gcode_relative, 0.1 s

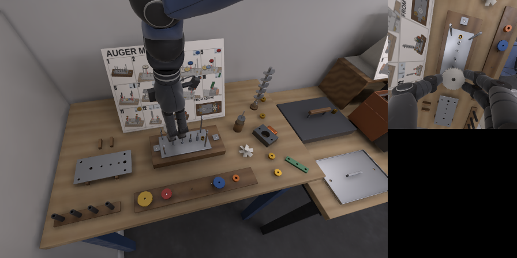R 864 -62 147, 0 2 -100, -100 2 0, 41, tips 0 -32 176, 15 33 178, -15 31 178. Base. Camera 530 34 588, 53 -28 -80, -42 -91 4

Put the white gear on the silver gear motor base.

G91 G1 X0.1 Y-0.5 Z-1.5 A0.0 B0.0 C0.0 S26.6
